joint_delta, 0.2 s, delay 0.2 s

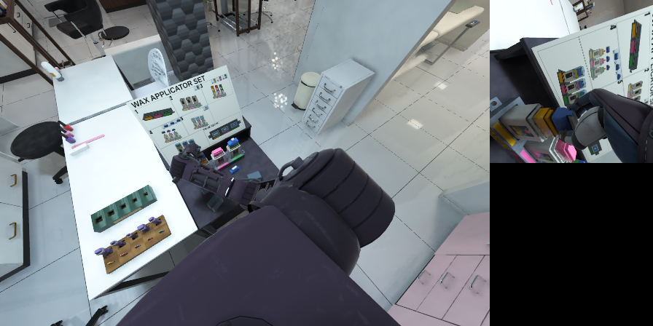R joints 16 4 -24 87 -35 -79 25, 510 -164 162, -4 -50 -86, 98 -17 6, 18, tips 13 23 104, 21 54 106, 5 53 106, -9 36 47, -18 35 42. Torso joints 815. Base. Head -44 61. Camera 98 -47 783, 35 -34 -87, -69 -72 0

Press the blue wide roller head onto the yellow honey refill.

R500503488492499510488485t502521493i498489497m500490496r500500500l500500500 B500500500
